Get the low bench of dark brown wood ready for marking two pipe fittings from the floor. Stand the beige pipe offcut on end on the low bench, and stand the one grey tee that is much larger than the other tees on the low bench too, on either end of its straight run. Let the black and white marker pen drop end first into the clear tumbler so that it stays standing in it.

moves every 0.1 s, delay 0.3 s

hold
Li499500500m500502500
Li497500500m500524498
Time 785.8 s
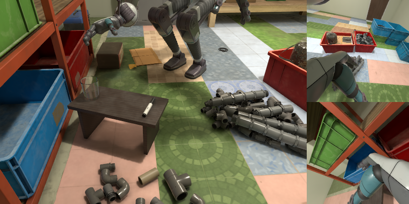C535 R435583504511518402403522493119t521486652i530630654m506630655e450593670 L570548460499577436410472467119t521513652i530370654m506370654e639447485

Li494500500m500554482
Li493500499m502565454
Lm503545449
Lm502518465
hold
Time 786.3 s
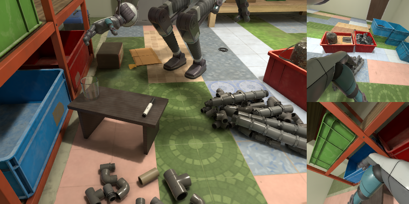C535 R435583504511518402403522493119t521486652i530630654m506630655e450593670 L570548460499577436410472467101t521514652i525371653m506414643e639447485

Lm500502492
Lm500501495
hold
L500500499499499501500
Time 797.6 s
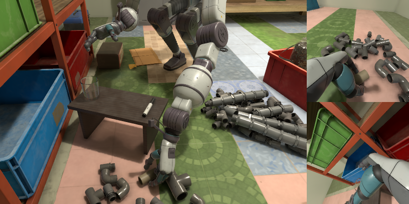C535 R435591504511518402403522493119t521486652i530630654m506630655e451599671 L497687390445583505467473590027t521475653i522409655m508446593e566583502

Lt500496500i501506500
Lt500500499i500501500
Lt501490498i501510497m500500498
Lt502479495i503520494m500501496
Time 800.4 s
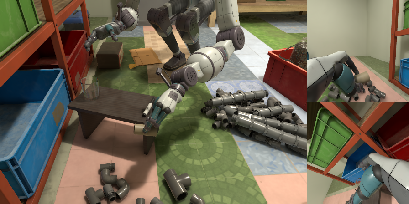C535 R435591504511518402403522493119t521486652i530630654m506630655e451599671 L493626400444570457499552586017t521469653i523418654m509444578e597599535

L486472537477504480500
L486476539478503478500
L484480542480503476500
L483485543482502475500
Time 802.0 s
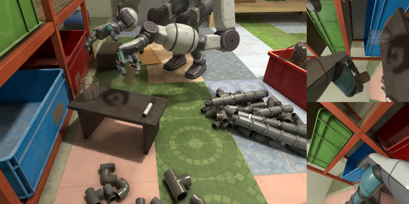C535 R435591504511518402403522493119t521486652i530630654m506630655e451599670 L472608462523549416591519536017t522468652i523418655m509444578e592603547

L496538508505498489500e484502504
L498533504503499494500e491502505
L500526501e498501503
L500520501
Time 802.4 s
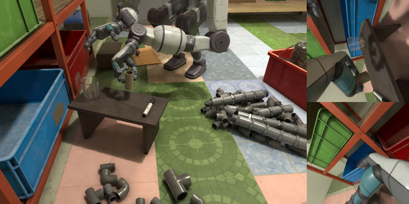C535 R435591504511518402403522493119t521486652i530630654m506630655e451599670 L469624469539547420592491539017t522468652i523418655m509444578e582605548

L500511500
hold
hold
L500500500
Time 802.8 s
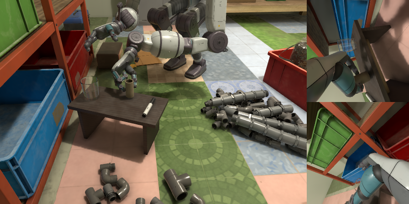C535 R435591504511518402403522493119t521486652i530630654m506630655e451599670 L469632470540547421591489539017t522468652i523418655m509444578e581605549

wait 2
L500501500
L500502500
L500504500
L500504500
L500504500
L500500500
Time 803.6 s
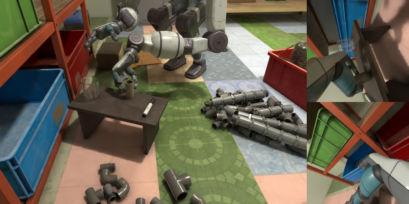C535 R435591504511518402403522493119t521486652i530630654m506630655e451599670 L469633470540547421591489539017t522468652i523418655m509444578e581606549

hold
hold
hold
hold
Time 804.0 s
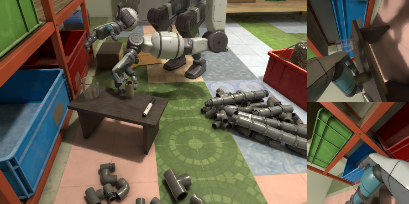C535 R435591504511518402403522493119t521486652i530630654m506630655e451599670 L469633470540547421591489539017t521468652i523418655m509444578e581606549

hold
Lt503479495i504521494
Lt501492498i501508498
Lt500501500i499500500
Li499500500
Li500499500
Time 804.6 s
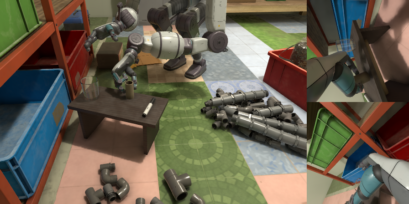C535 R435591504511518402403522493119t521486652i530630654m506630655e451599670 L469633470540547421591489539018t521469653i524417655m509444578e581606549

Lt501500500
Lt501502500i500498500
Lt500506500i499493499m500501504
Lt500509500i499490499m500501508
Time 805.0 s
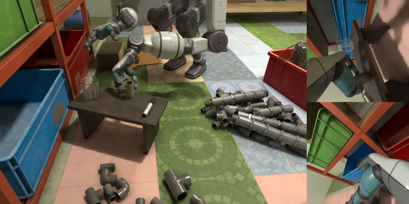C535 R435591504511518402403522493119t521486652i530630654m506630655e451599670 L469633470540547421591489539021t521471653i523415655m509444578e581606549

Lt500506501i499493500m500502509
Lm500500508
Lm500500506
Lt500499500m500499504
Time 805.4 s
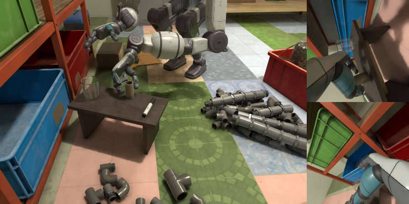C535 R435591504511518402403522493119t521486652i530630654m506630655e451599670 L469633470540547421591489539032t521478653i522406654m509446586e581606549

hold
hold
L499491502t500503500i500497500m500500501
L499480503t500506500i500494500
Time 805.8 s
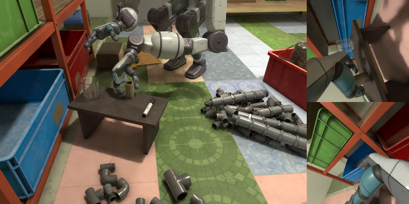C535 R435591504511518402403522493119t521486652i530630654m506630655e451599670 L469633470540547421591489539033t522478653i521406655m509446592e581606549

L500467501t500507500i500493500
L503460496t500505500
L508459487501500500500
L514462478503499501500e506494480
L522469465505499503500
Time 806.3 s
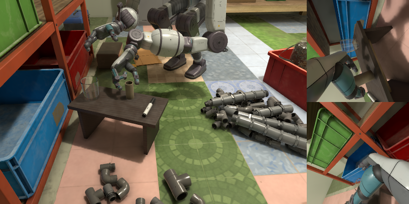C535 R435591504511518402403522493119t521486652i530630654m506630655e451599670 L469624470539547421591489539042t521484653i521399655m509446593e581605548

L527476455508499505500
L532486448510500507500
L533493445510500507500
L533503445510499507500
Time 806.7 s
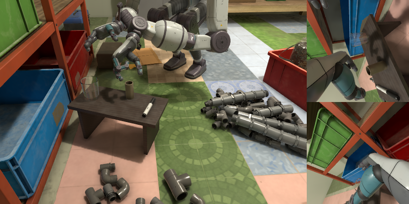C535 R435591504511518402403522493119t521486652i530630654m506630655e451599671 L476610460538552424592489539044t522486653i521398655m509446593e586602539

L531512447510499507500e525485474
L530522450511499507500
L529530452512500507500
L527539456513500508500
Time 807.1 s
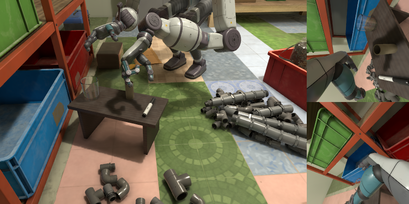C535 R435591505511518402403522493119t521486652i530630654m506630655e451599671 L489609439533566432592493538044t522486653i521398655m509446593e596597529

L526546458513499508500
L525551460514499508500
L524552461514499508500
L522552464514499508500
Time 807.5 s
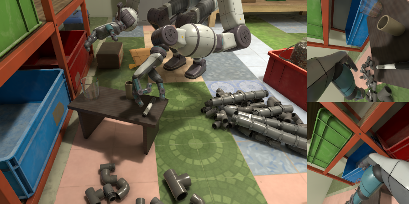C535 R435591504511518402403522493119t521486652i530630654m506630655e451599670 L500623421526579445592496538044t522486653i521398655m509446593e603591522

L520551467513499508500
L517548472511500507500
L515544476509500505500
L511539482506500504500
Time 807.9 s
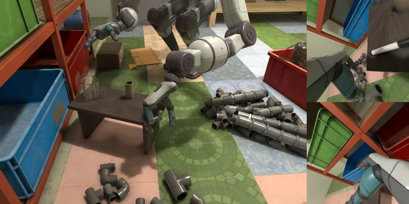C535 R435591504511518402403522493119t521486652i530630654m506630655e451599670 L509644407519590461592498539044t522486653i521398655m509446593e603587514

L507535487504500502500
L504529492502500501500
L502522495
L502514499
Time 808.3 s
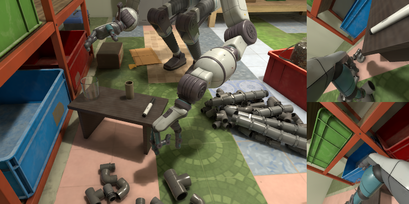C535 R435591504511518402403522493119t521486652i530630654m506630655e451599670 L514659398513595472592499539044t522486653i521398655m509446593e600584508

hold
hold
hold
hold
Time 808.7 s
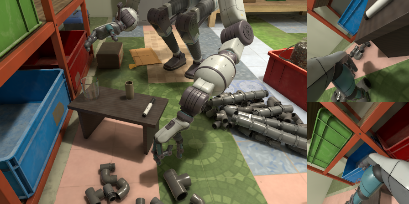C535 R435591504511518402403522493119t521486652i530630654m506630655e451599670 L516669396512596474592499539044t522486653i521398655m509446593e596584507

L500508497
L501517494
L502526492
L503529491500501501500
L503527491
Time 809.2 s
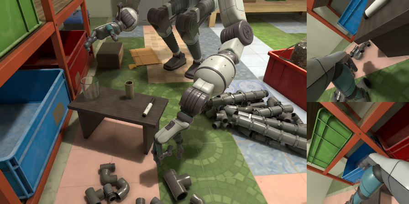C535 R435591504511518402403522493119t521486652i530630654m506630655e451599670 L515671395512596473592499539044t522486653i521398655m509446593e593584506

L503524493
L501518496
L502513497
hold
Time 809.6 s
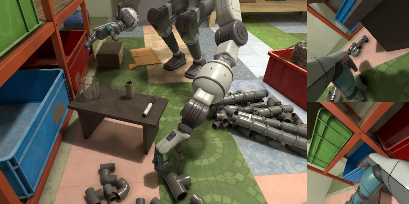C535 R435591504511518402403522493119t521486652i530630654m506630655e451599670 L516682392511596474592500538044t522486653i521398655m509446593e585583503

L500503500
hold
hold
hold
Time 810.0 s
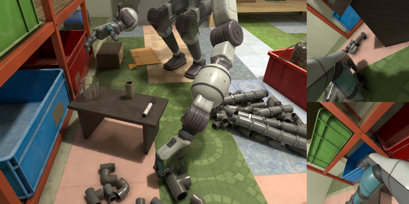C535 R435591504511518402403522493119t521486652i530630654m506630655e451599670 L517686391511596473592500538044t522486653i521398655m509446593e582583502

Lt500497500i500502500
Lt500494500i500505500
hold
Lt500496500i500505500
Lt500496500i500505500
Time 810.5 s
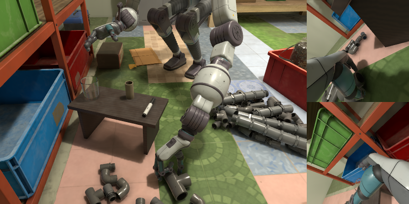C535 R435591504511518402403522493119t521486652i530630654m506630655e451599670 L517686391511596473592500538042t522484653i521399655m509446593e582583502

Li500505500
Lt500496500i501505500
Lt500496500i501505500
Lt501494499i501507499m500500499
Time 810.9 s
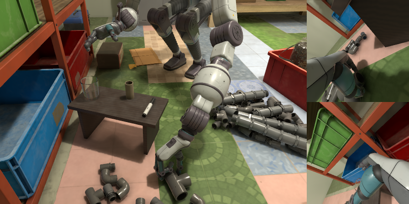C535 R435591504511518402403522493119t521486652i530630654m506630655e451599670 L517686391511596473592500538033t521479653i521406655m509446593e582583502

Lt502479496i503520496m500500497
Lt503466490i505533490m500501496
Lt503463489i505536489m500500496
Lt503462489i505538488m500500496
Li506538488m500500496
Lm500500496
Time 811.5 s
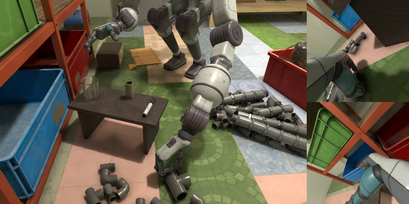C535 R435591504511518402403522493119t521486652i530630654m506630655e451599670 L517686391511596473592500538027t522475653i522409654m509446590e582583502

Lm500500496
hold
Lt503462488m500500496
L500494500
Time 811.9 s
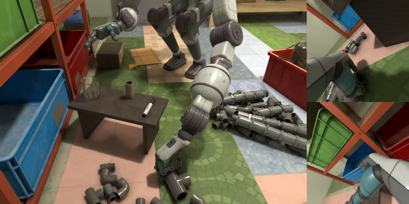C535 R435591504511518402403522493119t521486652i530630654m506630655e451599670 L517686391511596473592500538027t522475653i522410654m509446585e582583502

L500485500
L499472501499499500500m500498498
L498460502497499500500
L496448504493497503500e534506518
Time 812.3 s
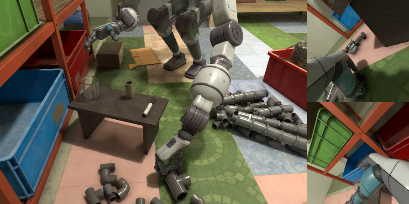C535 R435591504511518402403522493119t521486652i530630654m506630655e451599670 L517685391511596473592500538027t522475653i522409654m509446580e584583502

L494440508489495507500e535512529
L492435511486493512500e532518538
L491433511484492516500
L492434512485492521500
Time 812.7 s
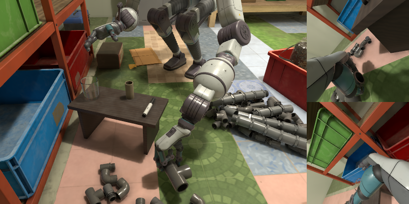C535 R435591504511518402403522493119t521486652i530630654m506630655e451599671 L516668392510594468591505541028t522475653i522409654m509444578e597585509

L493435512487493526500
L492437513491495529500
L488441514495496530500
L484446516500498530500
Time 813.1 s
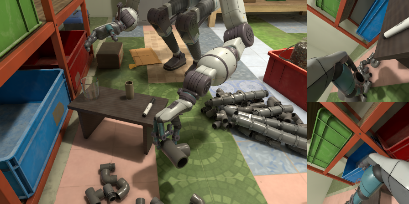C535 R435591504511518402403522493119t521486652i530630654m506630655e451599670 L511640396492586450581535547028t522475653i522409654m509444578e606592526

L480452519504499530500
L477457521508500530500
L472465525512501529500
L469471526515503527500e494505507
